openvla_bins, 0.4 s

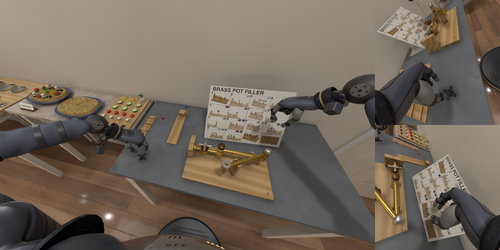R 375 -13 511, 0 68 73, -59 -59 55, 22, tips 15 29 124, 23 66 126, 7 65 125, -10 40 66, -22 39 60. L -230 122 610, 0 68 73, -97 18 -16, 18, tips 15 -24 124, 15 -70 125, 6 -43 74, -10 -40 66, -21 -39 59. Base. Camera 609, 0 -68 -73

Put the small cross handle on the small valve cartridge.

128 128 128 128 128 128 58 128 128 128 128 128 128 128 128 128 128 128 128 128 128 128 120 133 132 128 130 129 48 128 128 128 128 128 128 128 128 128 128 128 128 128 128 128 128 128 128
